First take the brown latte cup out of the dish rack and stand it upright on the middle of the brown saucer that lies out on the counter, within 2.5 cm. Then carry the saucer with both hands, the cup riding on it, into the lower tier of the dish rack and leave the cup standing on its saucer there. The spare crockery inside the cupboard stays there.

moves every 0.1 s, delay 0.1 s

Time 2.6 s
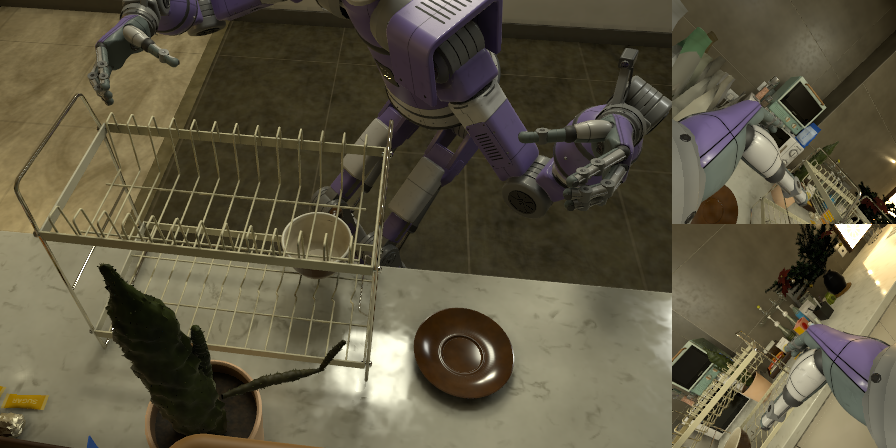C550 R421638451558514420419502442096t515488623i521606624m504606625r487607622e423676564 L567622384403503477478522595096t515512623i521394624m504394625r487393622e595697443

hold
R500497500 L500497500e503497503
R501489500e500490500 L501490500e507490508
R501480501e501481500 L501482501e510481511
R501474501e500475500 L501475501e511475510
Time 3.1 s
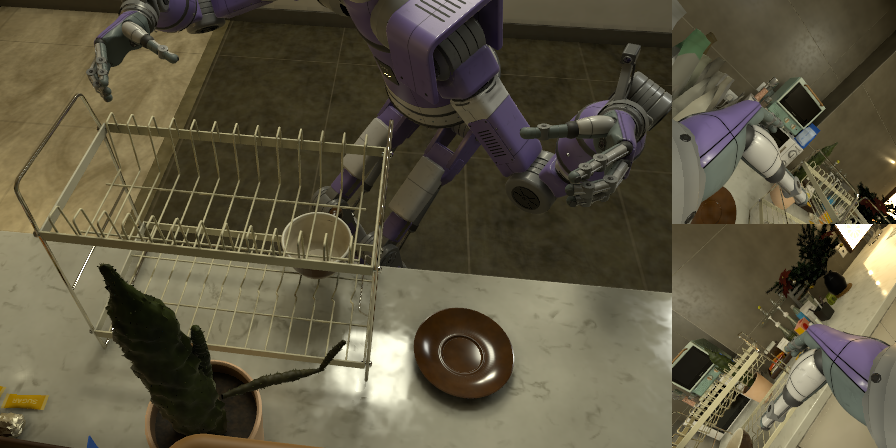C550 R421633451558514420419501442096t515488623i521606624m504606625r487607622e423672564 L568618384403503477478522595096t515512623i521394624m504394625r487393622e598692445

R500471500500500501500e500473499 L500472501e512472508
R499472499e500474499 L500472500e511472506
R499477500500500500500e501476500 L500476499e509475507
R500485500e503480503 L499483499e505480509
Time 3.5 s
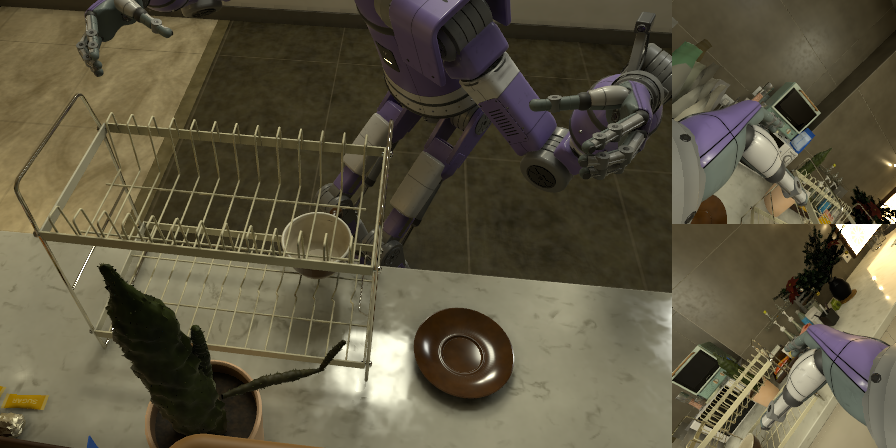C550 R421622451558514420419501442096t515488623i521606624m504606625r487607622e423661563 L568606384403503477478522595096t515512623i521394624m504394625r487393622e602680448

R500494500500500499500e504487503 L499492499e503487510
Le502495507
R499502499
hold
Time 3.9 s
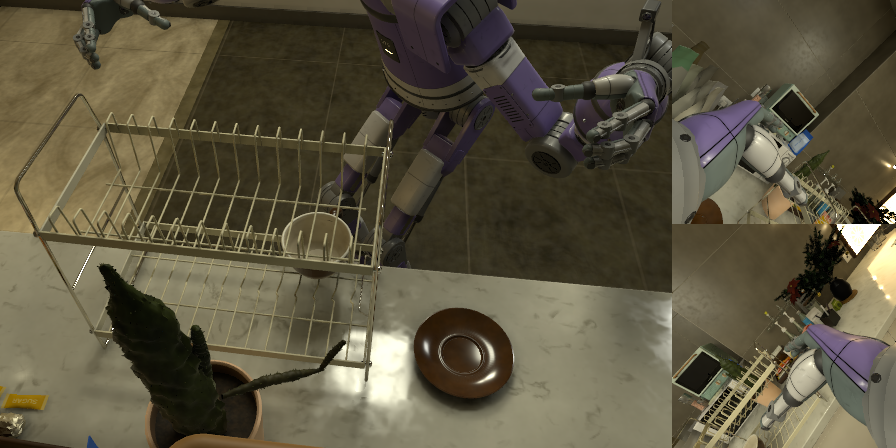C550 R421621451558514420419502442096t515488623i521606624m504606625r487607622e424658564 L567605384403503477478522595096t515512623i521394624m504394625r487393622e603677451

hold
hold
Le509495510
Le519488523
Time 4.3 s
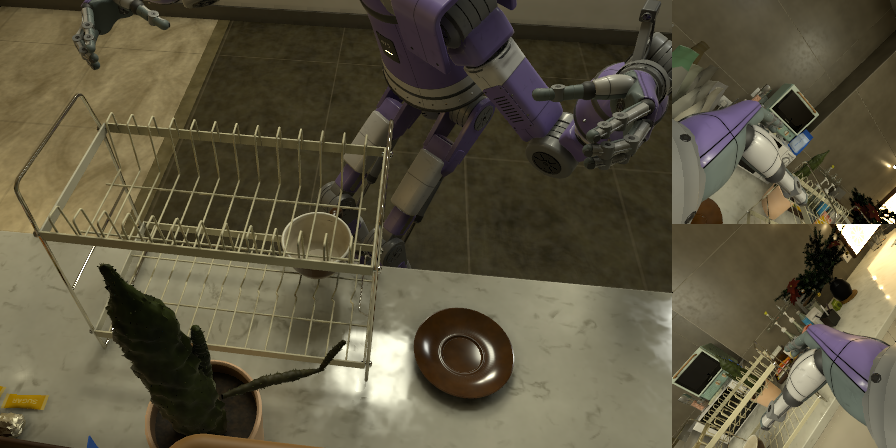C550 R421621450558514420419501442096t515488623i521606624m504606625r487607622e424658564 L567604383403503477478522595096t515512623i521394624m504394625r487393622e605677452

Le525483530
Le525480530
L500500500e524477530
Le521475528
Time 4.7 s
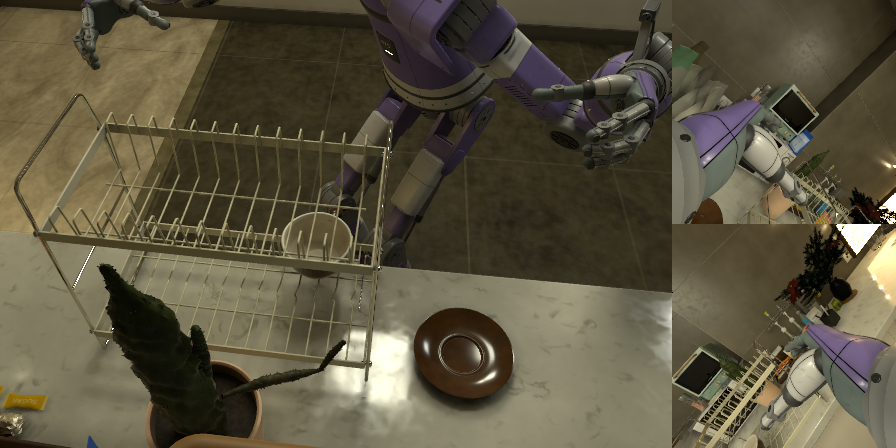C550 R421620450558514420419501442096t515488623i521606624m504606625r487607622e424658564 L567604383403503477478522595096t515512623i521394624m504394625r487393622e615668464

Le519474526
Le517473524
Le516471523
Le513472520
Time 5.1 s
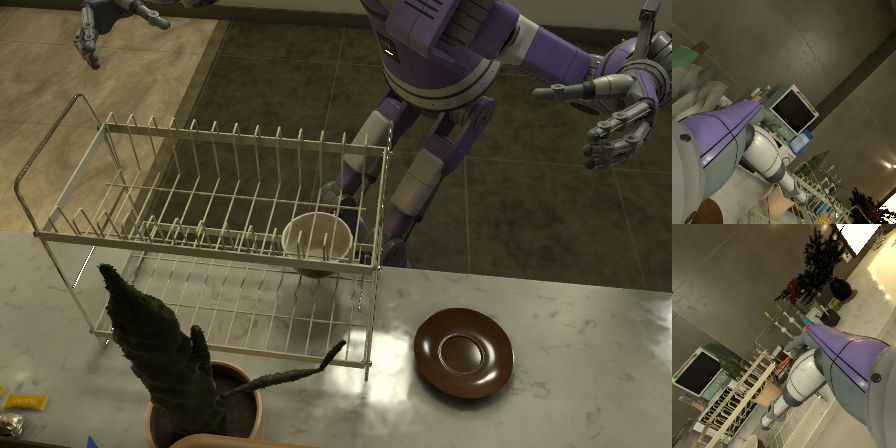C550 R421620451558514420419501441096t515488623i521606624m504606625r487607622e424658564 L567604384403503477478522595096t515512623i521394624m504394625r487393622e622657474

Le511472517
Le509473515
Le508474514
Le506475510
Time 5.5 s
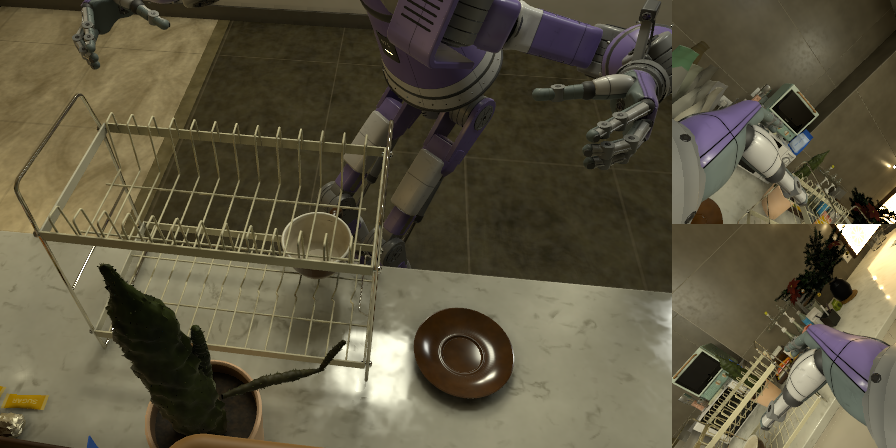C550 R421620451558514420419501442096t515488623i521606624m504606625r487607622e424658564 L567604384403503477478522595096t515512623i521394624m504394625r487393622e626645481

Le505478510
R500499501500500499500t500504501i500496501m500496500r500496500 L501501499499499500500t500496501i500504501m500504500r500505500e503483507
R500498501498499495500t500510501i500490501m500490500r500490500 L502502497497497499500t500490501i500510501m500510500r500510500e501494504
R500496501495497489500t500511501i500488501m500488500r500488500 L504504493494494497500t500489501i500512501m500512500r500512500
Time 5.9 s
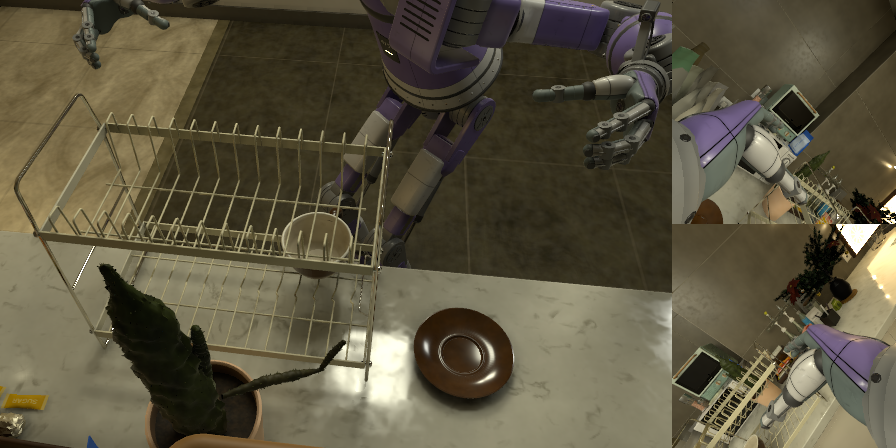C550 R421620451559511420419503441093t515493624i521600626m504602625r488602622e424658564 L568605383403503475476524594093t515507624i521400626m504399625r488399622e627639484

R500493501492496482500t500513500i500488500m500488500r500488500 L506507489490490495500t500487500i500512500m500512500r500512500
R500491502490495476500t500512500i500489500m500488500r500488500 L508509486487487493500t500488500i500511500m500512500r500512500
R501491503489493471500t500512500i500489500m500488500r500488500 L509512484484483492500t500488500i500511500m500512500r500512500
R501492502489492469500t500513500i500489500m500488500r500488500 L509513483481481491500t500487500i500511500m500512500r500512500
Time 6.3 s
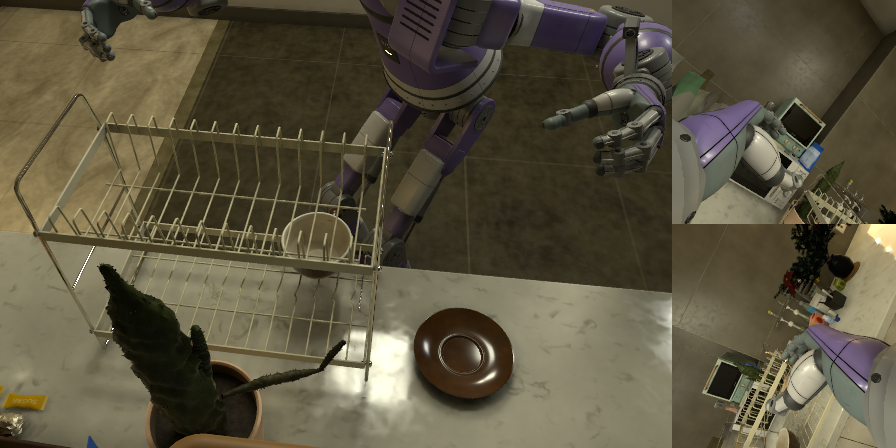C550 R421616452564481425428520434061t515508624i521585626m504585625r488585622e427664563 L571608377410506457463542583062t515491624i521415626m504415625r488415622e626643483

R500493501491492468500t500511500i500489500m500488500r500488500 L508514485480480491500t500489500i500511500m500512500r500512500
R500495500493491466500t500510500i500488500m500488500r500488500 L506514488480479492500t500490500i500512500m500512500r500512500
R501496499494491466500t500509500i500487500m500488500r500488500 L503513492480479493500t500491500i500506500m500505500r500505500
R501498499495491466500t500509500i500487500m500488500r500488500 L500513496479479493500t500498500i500505500m500505500r500505500
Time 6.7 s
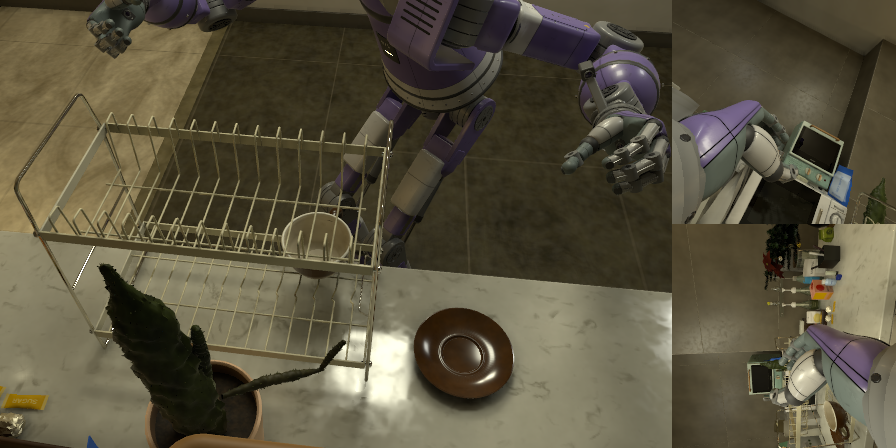C550 R421612452554445437452541423033t515522625i521569626m504570625r488570622e431671559 L575614371427499432449567554035t515478625i521429626m504428625r488428622e624652481

R501500498497491467500t500510500i500493500m500495500r500495500 L498513499479479494500t500497500
R501502497499490466500t500504500i500496500m500495500r500495500 L495513502479479496500t500496499i500504499
R501504497501490466500t500504500 L492513506480479497500t500499500i500501500
R502505496502490466500t500502499i500497499m500499499 L487513511479478497500t500499500
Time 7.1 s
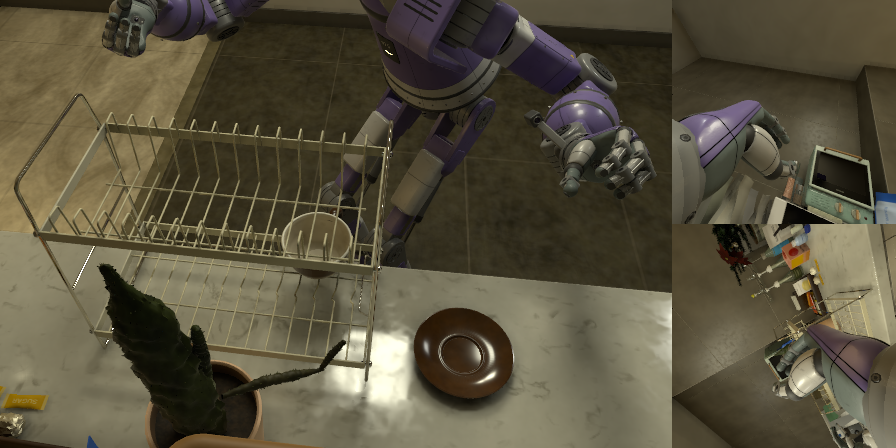C550 R420611452529423444487555418017t515529625i521562626m504562626r488562622e434675558 L574619371450480416444582514028t515475624i521432625m504431625r488431622e614670478

R502506496503491466500t501509498i500495498m500498499 L482513516479479498500
R502508496505491466500t500501500i500499500m500499500 L476513522480479499500
R501509496506491466500t500504499i500498500m500498500 L470514528481479501500
R502509495507491467500t500508498i500496499m500497499 L465513533484481502500
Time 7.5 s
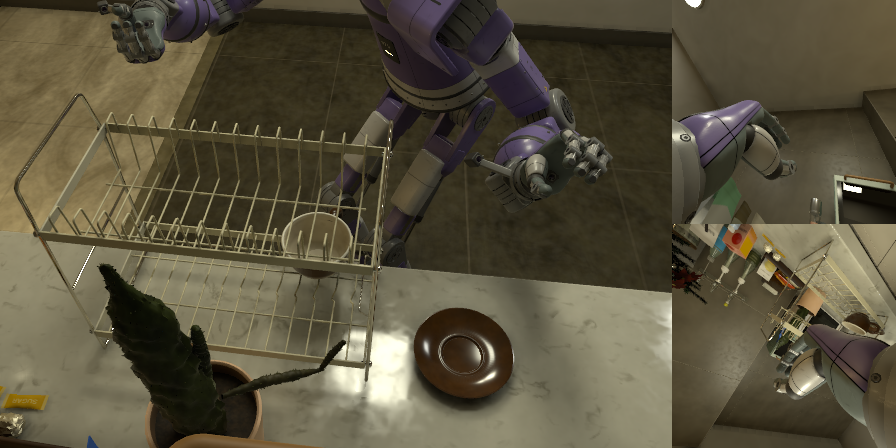C550 R420614450498420440525557422010t516534624i521559625m504561625r488561622e432672562 L565623380477456413447581473029t515475624i521432626m504431625r488431622e599685475

R502510494508491466500t499499500i500502500m500501500 L461513535488484503500e462523502
R504511494508491466500m500501501e482463516 L460512534492486504500e472515501
R505511493509492466500t499494502e478454515 L459512533497489504500e482509498
R504512493510492467500t500497501e478449512 L459512531501491503500e489506495
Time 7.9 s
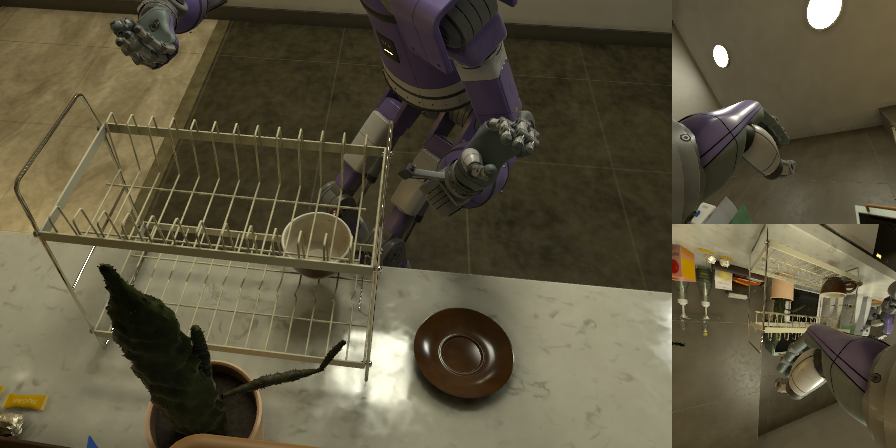C550 R420619447470435430559545433012t515534624i521560625m504561626r488561622e425657568 L550628394499445416451573453028t515475624i521432626m504431625r488431622e586693475

R505511493511492467500 L459512529505493502500e486507497
R505512493512492467500 L458513527509494502500e483507497
R506512493512492467500 L457515525514494501500e481507496
R508512492513492468500 L455515522518495500500e477508494
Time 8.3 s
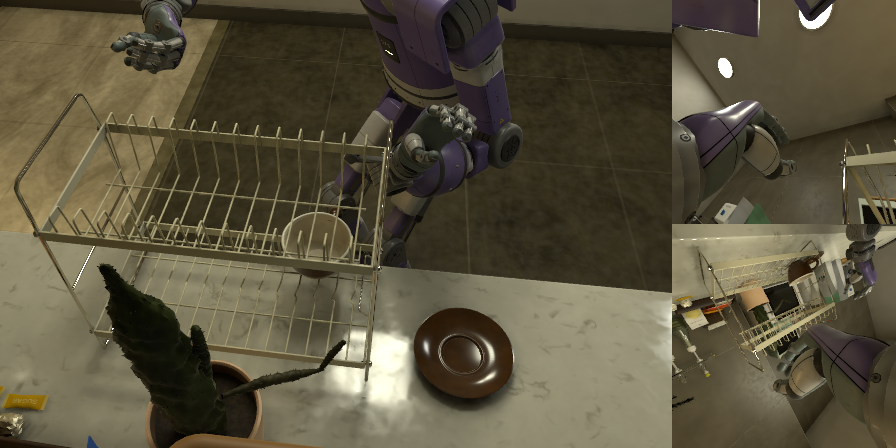C550 R422625443454466418582520446013t515533624i521561625m504561626r488561622e419640570 L533634406510456411453577457028t515475624i521432626m504431625r488431622e578696474

R509511491513493469500 L455516518521496498500e472509495
R511509491514492468500 L454517515525497497500e465509496
R512508491515492468500 L455518510528498496500e462508498
R513507491515491469500 L457518506530499495500e458506497
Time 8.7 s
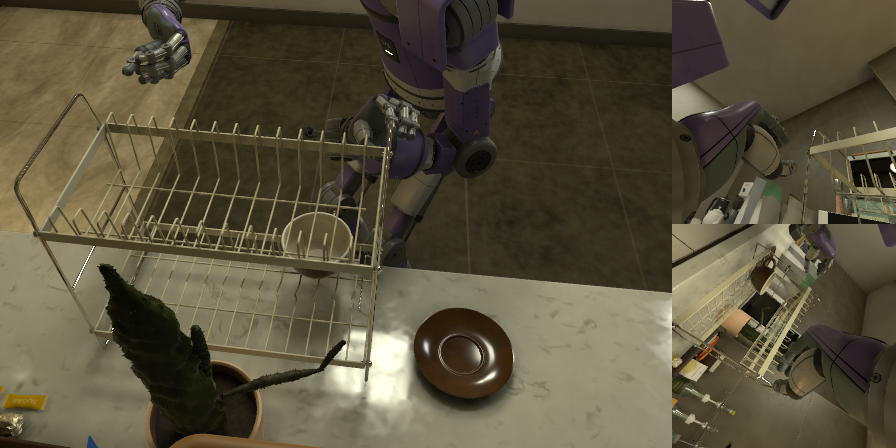C550 R426631439457504410590490457013t515533624i521561625m504561626r488561622e416629567 L515641412515488402456588482028t515475624i521432626m504431625r488431622e564700472

R515506491516491470500 L460518502530499493500e458504494
R517505491517490471500 L464517499530500492500e458501491
R520502490518489471500 L466517496530501492500e458498487
R522502490520487472500 L469517493530501492500e458496489
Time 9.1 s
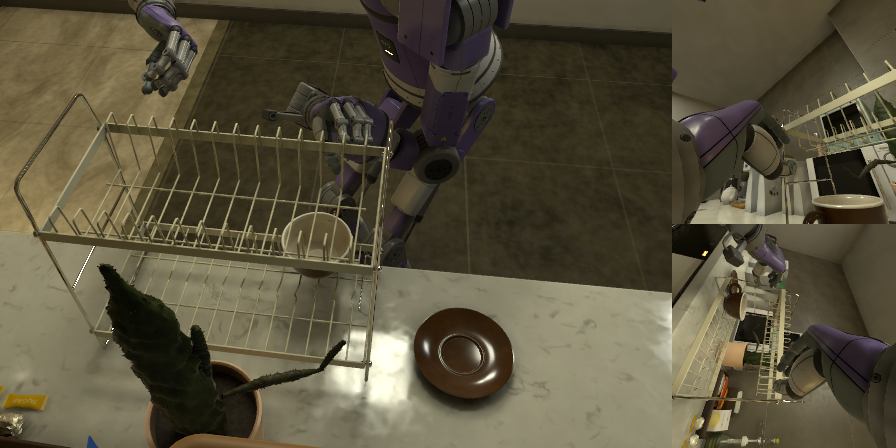C550 R434634436479540411585462463013t515533624i521561625m504561626r488561622e414620560 L499650412517528405465591520028t515475624i521432626m504431625r488431622e546701469

R524499490521486474500 L471516491529501491500e459494492
R525497491521486477500 L474515490527502491500e461492491
R525496492519486482500 L479513491523502493500e469491488
R522496493517487486500 L483511492519502494500e475491487
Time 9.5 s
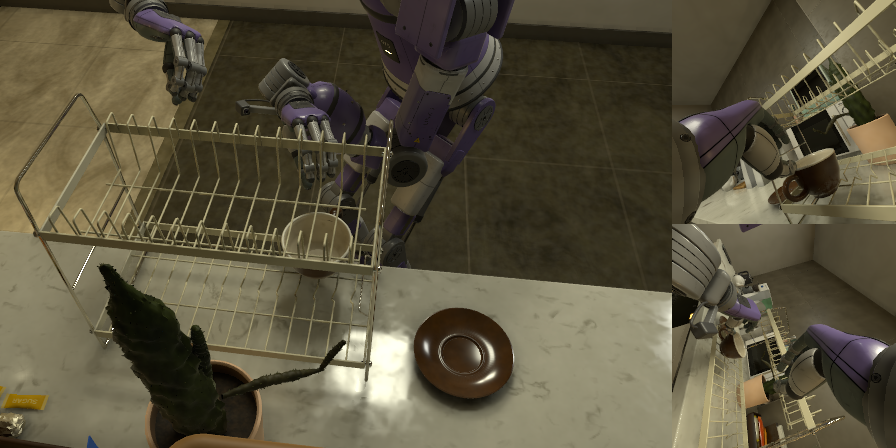C550 R445634433513566426577446466013t515533624i521561625m504561626r488561622e414612548 L489658409520558421476581554028t515475624i521432626m504431625r488431622e531698464

R516496494512491490500 L488507494513501496500e483493490
R510498497507495494500 L493504497508501498500e490496493
hold
R501499500501499500500
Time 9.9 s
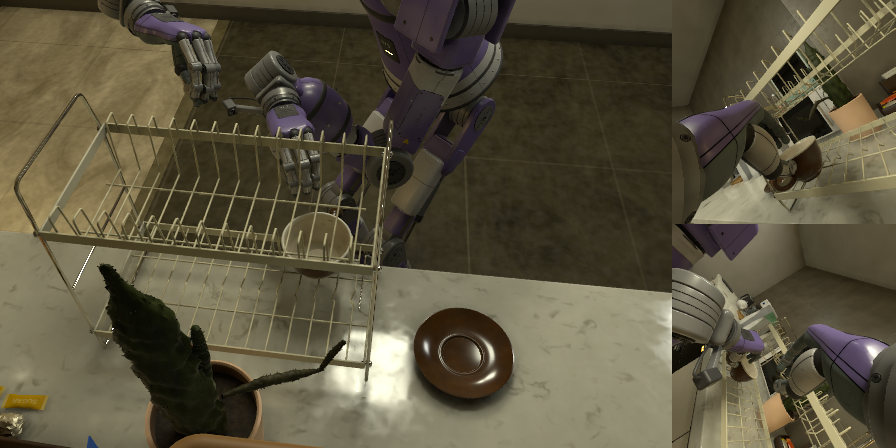C550 R451634432526572436574443466013t515533624i521561625m504561626r488561622e415609541 L485660408522568430480573565028t515475624i521432626m504431625r488431622e526696461

L500500500500500500500
R500500500500500500500
L501502498
L502504495
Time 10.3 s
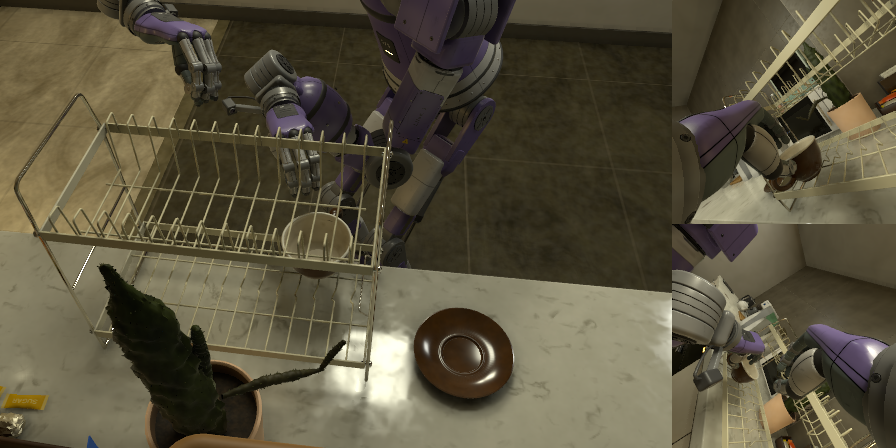C550 R450634432526572436574443466013t515533624i521561625m504561626r488561622e415609541 L485660407522568430480573565028t515475624i521432626m504431625r488431622e526696461

L503508491
L504511487
L505513485
L505513486
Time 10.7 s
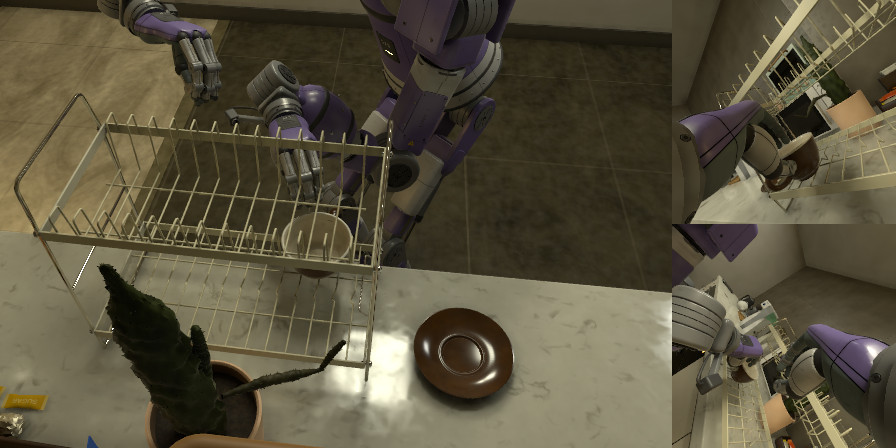C550 R450633432526572436574443466013t515533624i521561625m504561626r488561622e415609541 L487664402522568430479573565028t515475624i521432626m504431625r488431622e530697460

L504511489
L503509491
L502507493
hold
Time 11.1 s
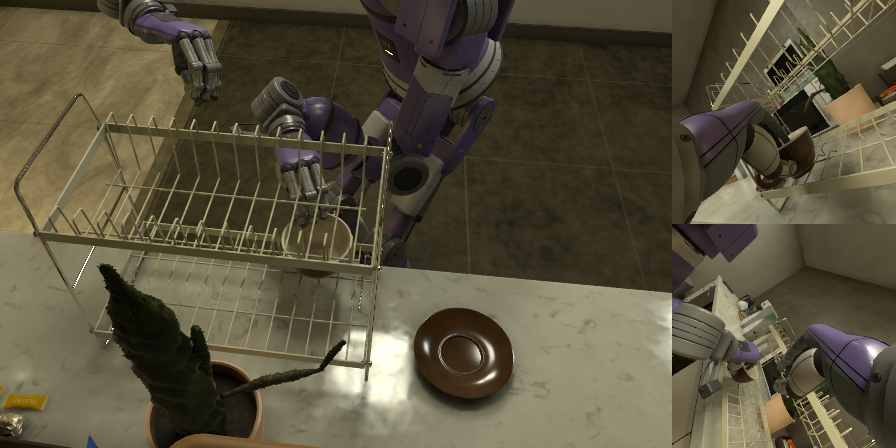C550 R450633432526572436574443466013t515533624i521561625m504561626r488561622e415609541 L488668398522568430480573565028t515475624i521432626m504431625r488431622e533697458

hold
hold
Lt500496500i500506500m500505500r500505500
Lt500495500
Li500506500m500505500r500505500
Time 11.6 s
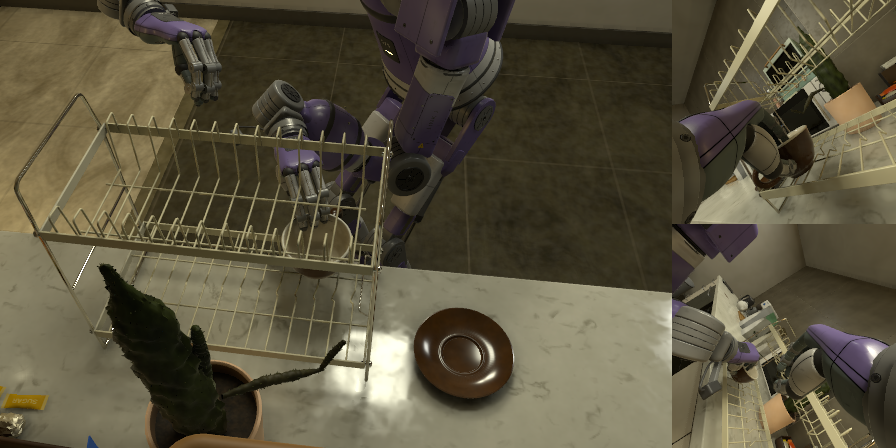C550 R450634432526572436574443466013t515533624i521561625m504561626r488561622e415609541 L488668398522568430480573565021t515472624i521436626m504435625r488435622e534698458

Lt500496500i500506500m500505500r500505500
Lt500496500i500506500m500505500r500505500
Lt500496500i500507500m500505500r500500499
Lt500496500i500507500m500505500r500499500
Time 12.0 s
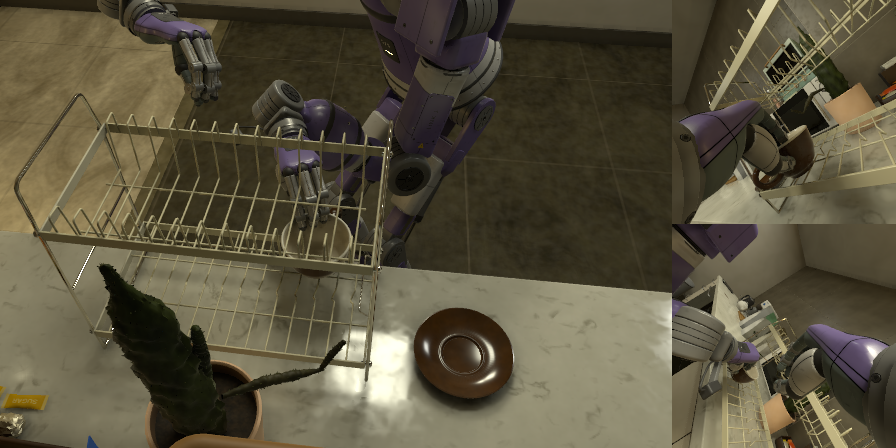C550 R450634432526572436574443466013t515533624i521561625m504561626r488561622e415609541 L488668398522568430480573565011t515468625i521443626m504441626r487439622e534698458

Lt500501500m500505500
Li500502499m500506500
Lm500506500
Lt500489498i500506498m500501499r500502499
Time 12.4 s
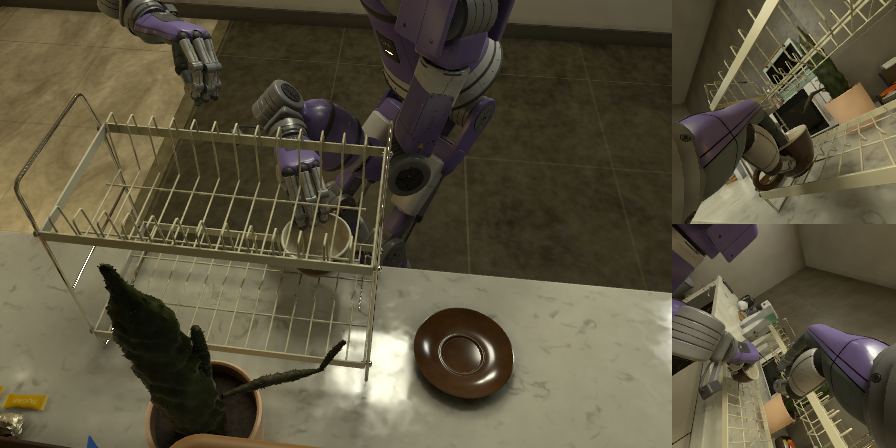C550 R451634432526572436574443466013t515533624i521561625m504561626r488561622e415609541 L488668398522568430479573565007t515469625i521446626m504448626r487438622e534698458

Lt501483495i499512496m500501498r500503499
Lt502478492i499515494m500502497r500503499
hold
Li498512495m500503498r500503499
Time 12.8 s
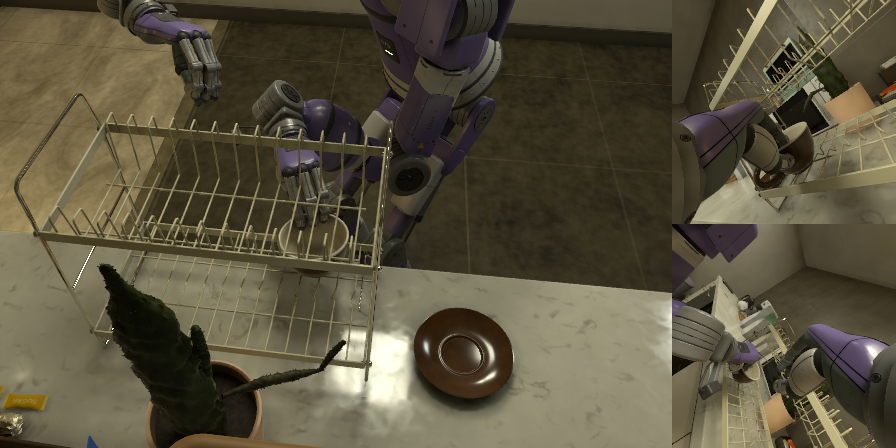C550 R450634432526572436574443466013t515533624i521561625m504561626r488561622e415609541 L488669398522568430479573565002t516466624i522450625m504448624r487439621e534698459

Li497511496
L500498500
L500494500
L500491500
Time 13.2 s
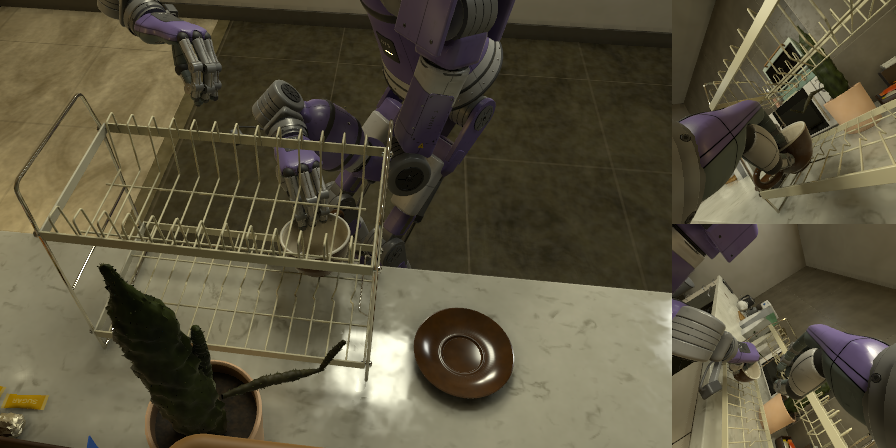C550 R450634432526572436574443466013t515533624i521561625m504561626r488561622e415609541 L488668398522568430479573565001t515465624i520449626m504448624r487440621e533697458

L500490501
L500492501
L500495501t501481493i500513494
hold
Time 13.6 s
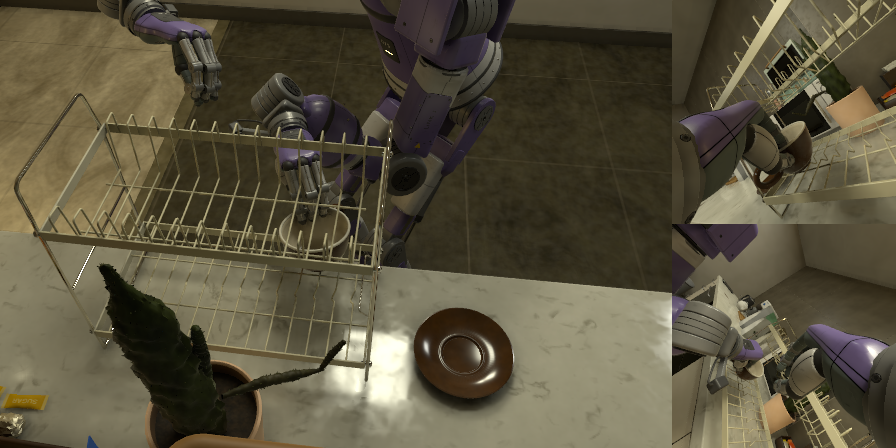C550 R450634432526572436574443466013t515533624i521561625m504561626r488561622e415609541 L488665398522568430479573565001t515465624i520449625m504449624r487441621e531697458

L500499500499500499500
hold
L501499503e502500497
L503499509500501500500
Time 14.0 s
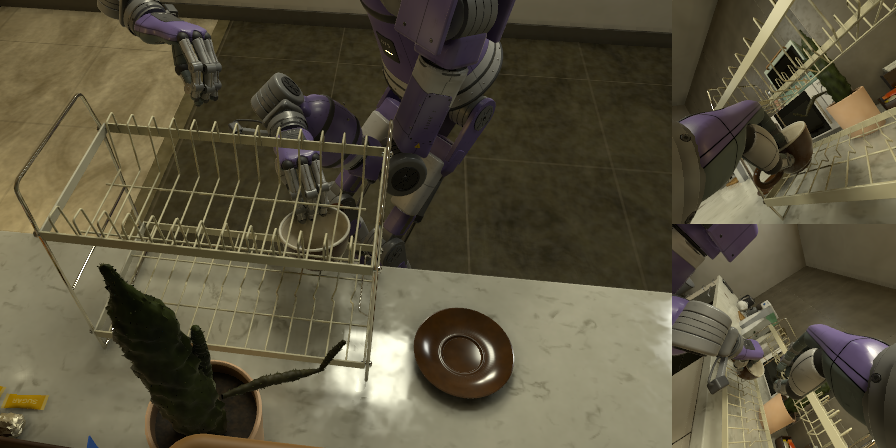C550 R450634432526572436574443466013t515533624i521561625m504561626r488561622e415609541 L488665399522568430480574565001t515465624i520449625m504448624r487440621e532697457

L506498517500503500500
L511498528500504500500
L516498537500504500500i500512495m501502499
L522497543
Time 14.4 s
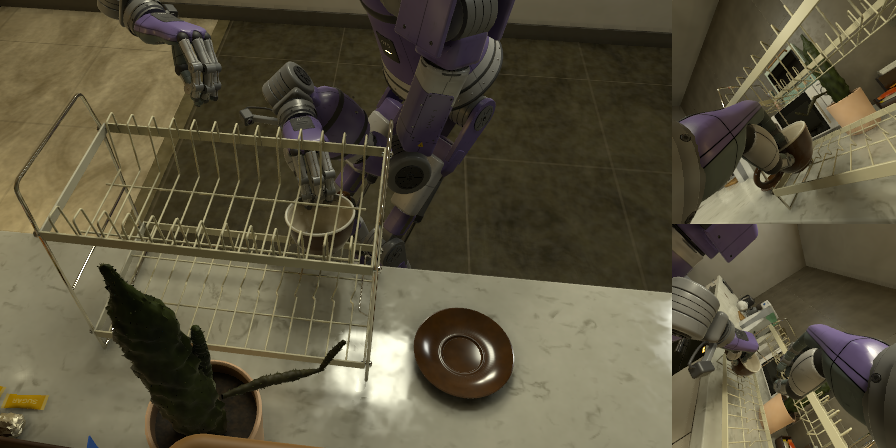C550 R450634432526572436574443466013t515533624i521561625m504561626r488561622e415609541 L492664409518568429483573566001t515465624i520449625m504448624r487440621e536699463

L528497544499498500500
L536498538499492499500
L542499527500485499500
L547499510500480500500
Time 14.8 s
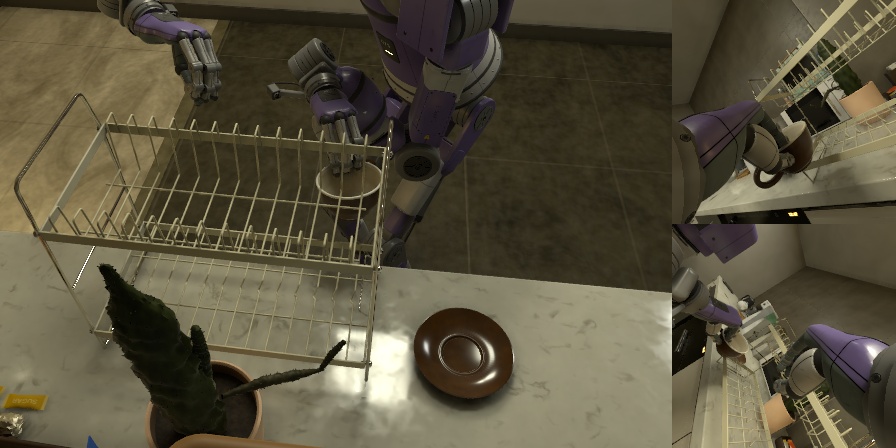C550 R451633432526572436574443466013t515533624i521561625m504561626r488561622e415609541 L506663424525568431477574564001t516465624i521449625m505448624r487440621e543701474

L548500494500477500500e509501508
L546501479500478499500t500481493m500501500e509501500
L542502468500481499500e508500501
L537504460499487499500e510500494
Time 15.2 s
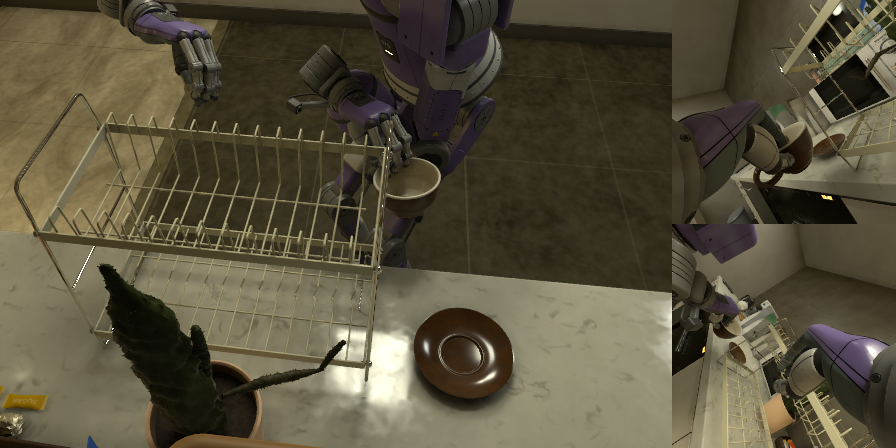C550 R450633432526572436574443466013t515533624i521561625m504561626r488561622e415608541 L526664418543568441459573555001t515465624i521449625m505448624r487440621e547701475

L532507457500492499500e516501484
L528508454500498500500
L523509451501503501500
L519510450502508502500
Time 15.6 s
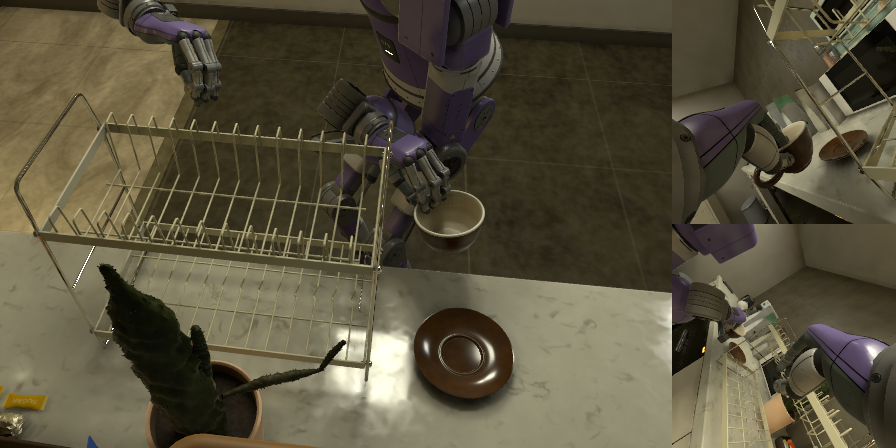C550 R451633432526572436574443466013t515533624i521561625m504561626r488561622e415609541 L538667400546569444456572554001t515465624i521449625m505448624r487440621e555701468

L516511448505513504500
L513510447507518505500
L510508449506520505500
L508507456504520503500
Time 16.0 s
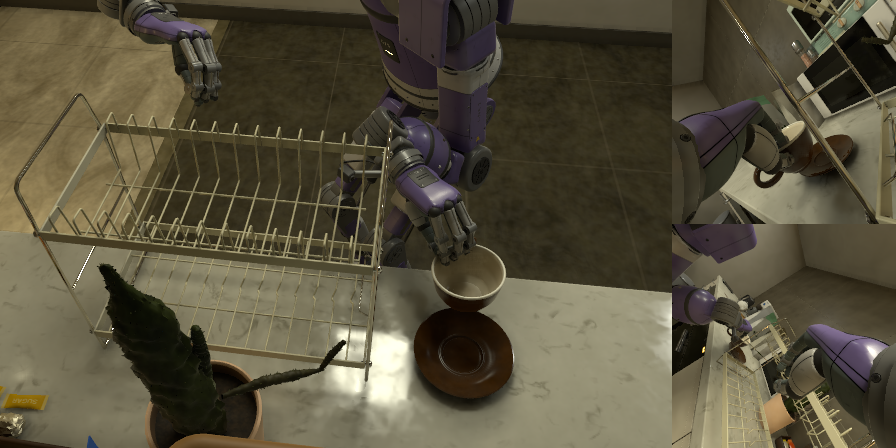C550 R451634432526572436574443466013t515533624i521561625m504561626r488561622e415609541 L543672379529576442466565568001t515465624i521449625m505448624r487440621e567698460

L505505464503517502500
L503503475502512501500
L502502483501508501500
Lr501503499
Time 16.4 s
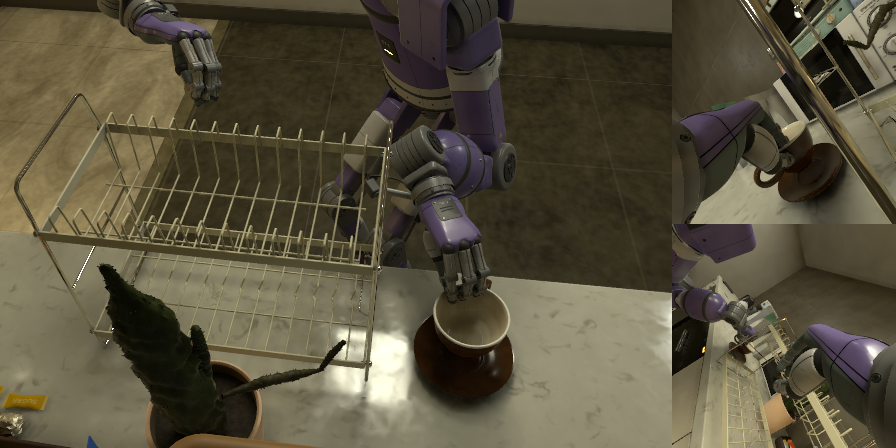C550 R450634432526572436574443466013t515533624i521561625m504561626r488561622e415609541 L544674367517579441478561576001t515465624i521449625m505448624r487440621e576695456

hold
hold
L500504500
L499509500
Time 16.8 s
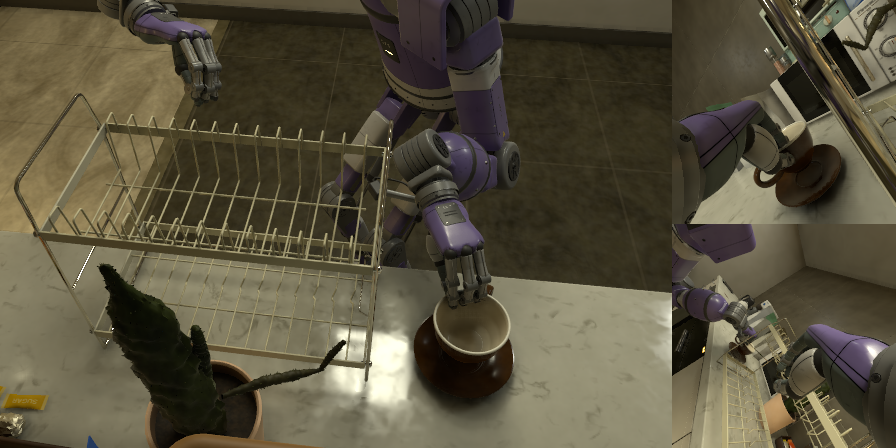C550 R450634432526572436574443466013t515533624i521561625m504561626r488561622e415609541 L544675367516579441478561576001t515465624i521449625m505448624r488440621e577695456

L499512500
R500500500 L499512500499501500500
L500511500
L500509500
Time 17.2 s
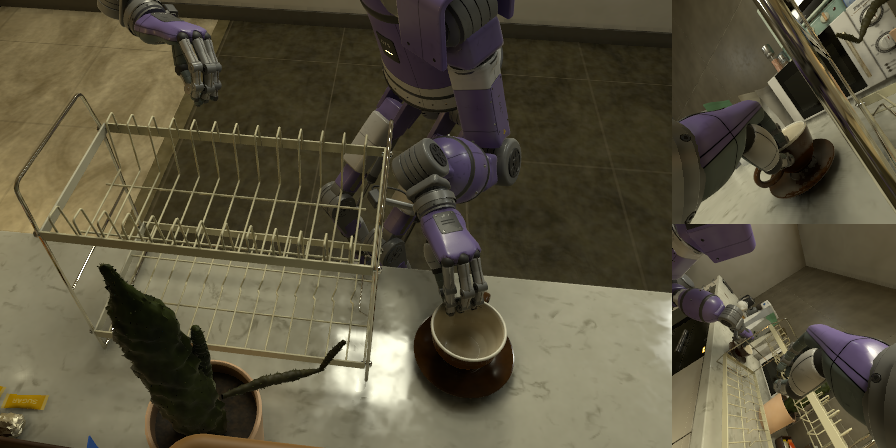C550 R450634432526572436574443466013t515533624i521561625m504561626r488561622e415609541 L544680366515579441479561576001t515465624i521449625m505448624r488440621e578695460

L500504500
hold
hold
R504503499499500499500 L501500501t500490498i500506498m500501500r500501499
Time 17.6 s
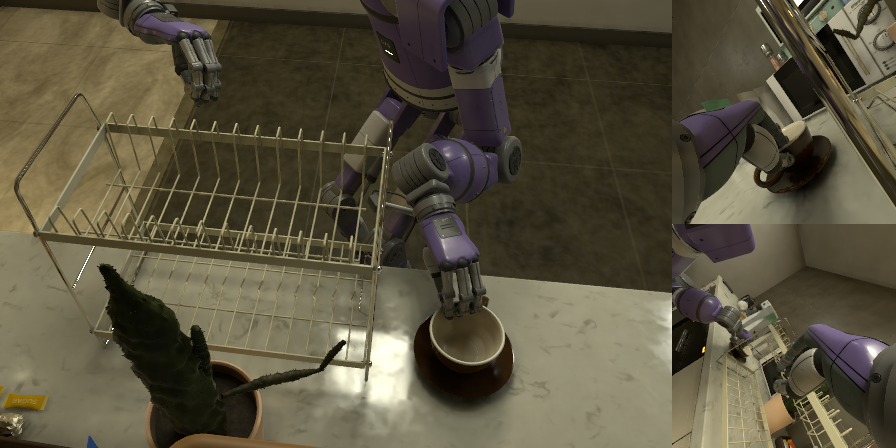C550 R450634432526572436574443466013t515533624i521561625m504561626r488561622e415609541 L544682366515579440479561576001t515465624i521449625m505448624r488440621e578695461

R508507497497500499500 Lt500501500i500501500m500501500r500501500
R515513495495500498500 L500500500i500499500m500499500r500499500
R520517494493500497500 Lt500501500i499498500m500498500r500498500
R527522492492500496500 Lt500501500m500497500r500497500
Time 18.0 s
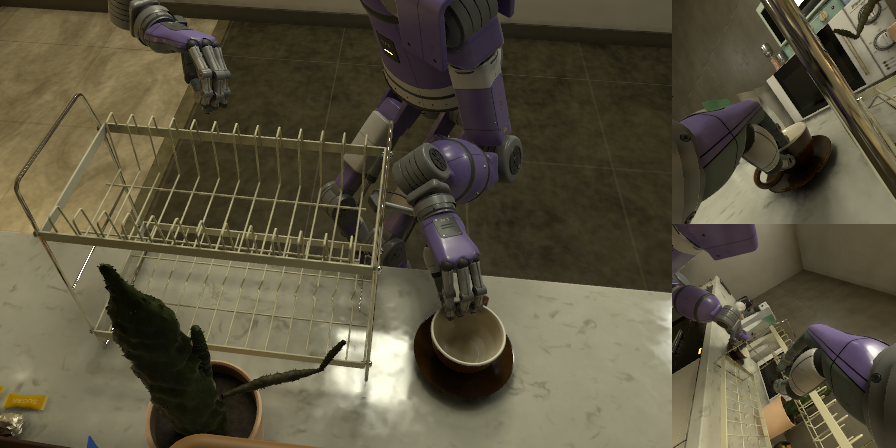C550 R456638430528568432573439469013t515533624i521561625m504561626r488561622e414615540 L544682366515579440479562576005t516467624i521447626m505447625r488439621e579695461

R532525491491500495500 L500499501t500502500i500498500m500497500r500497500
R536527491491500496500 L499494505t500508500i500488500m500490501r500491500
R537527491492500497500 L498488509i500486501m500489501
R539526492493500497500 L498480513498501499500t500504500i500491499r500496500
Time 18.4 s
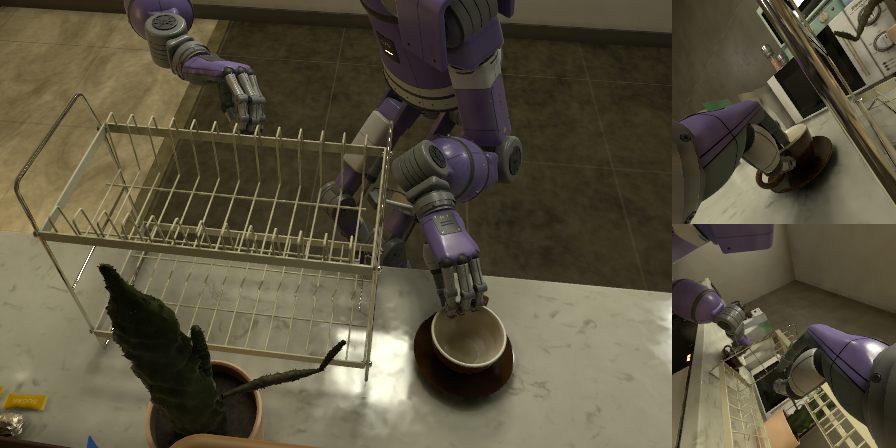C550 R470648425532557424569432477013t515533624i521561625m504561626r488561622e415632536 L543679368515579440479562576021t516473624i521436626m505438625r488431621e578695461

R540526492494501497500 L500477513494502499500t499500500r500501500
R540525492495501498500 L507478506485506497500m499499500r500503500
R540525492496501499500 L514482497478511495500t500499500
R541525491 L520485493476516492500e549477537
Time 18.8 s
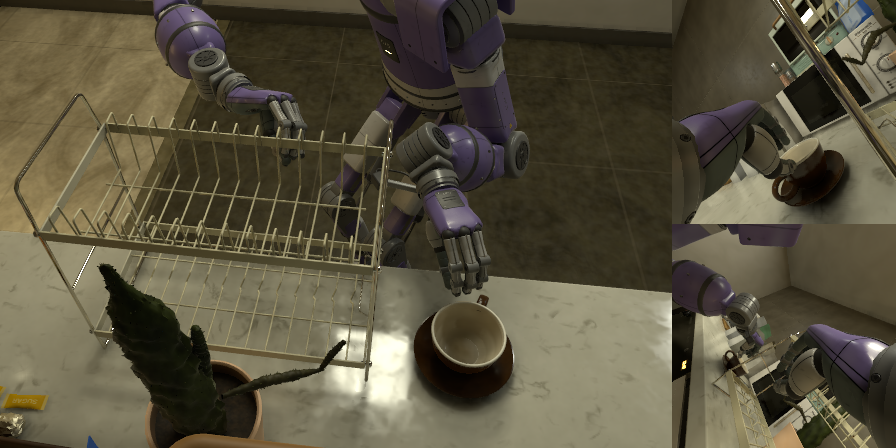C550 R487659422533551420567428482013t515533624i521561625m504561626r488561622e420649529 L546670370513565425488576564024t515473624i521434625m504434626r488433621e587692466

R540524491498501500500 L524488493478518490500e546472538
R540525490 L528492494482522488500e545466537
R539524489498500500500 L530497495488525487500e538465532
R539524487 L530504496494528487500
